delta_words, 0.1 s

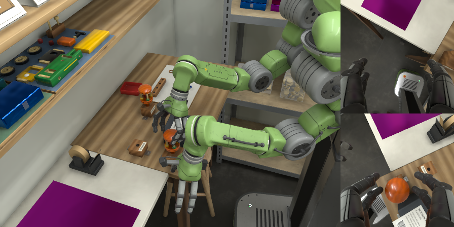R -64 820 806, -31 91 -29, -69 0 72, 75, tips 18 -45 146, 18 46 147, -18 42 147, -18 -42 147. L -22 828 577, -26 97 -2, -8 0 100, 126, tips 18 74 147, 18 -74 147, -18 -74 147, -18 74 147. Base. Camera 979, -4 66 75, 100 7 0

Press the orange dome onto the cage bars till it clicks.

R right 0 open 1t500500500i500501500m500503500r500497500 L right 0 tipaway 0 B500500500
